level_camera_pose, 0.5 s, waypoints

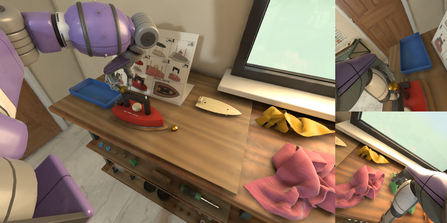R 382 242 50, 0 100 0, 65 0 76, 96, tips 15 -12 123, 21 106 124, 4 106 125, -13 107 122. L -167 311 467, 0 100 0, 100 0 -8, 22, tips 16 -27 125, 24 -63 125, 6 -64 125, -10 -42 56. Base. Head 41 43. Camera 460, 0 68 73, 100 0 0
R596561262500600500565500576096t500500500i500500500m500500500r500500500 L458578367500600500600500492022t500500500i500500500m500500500r500500500 B500500500 E500500

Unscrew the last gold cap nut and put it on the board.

L458578367500600500547500412033t499504499i500492500m500494500r500502507
